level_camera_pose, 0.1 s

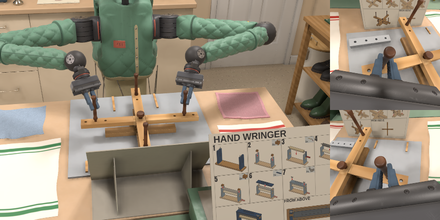R -257 905 1336, 43 62 -66, -84 0 -54, 13. L 109 906 1392, -21 62 -76, -97 0 26, 13. Base. Camera 1060, 2 56 83, 100 -3 0
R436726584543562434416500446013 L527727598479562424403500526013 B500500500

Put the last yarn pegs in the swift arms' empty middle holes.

R436727584543562434416500446000 L527727598479562425403500526000
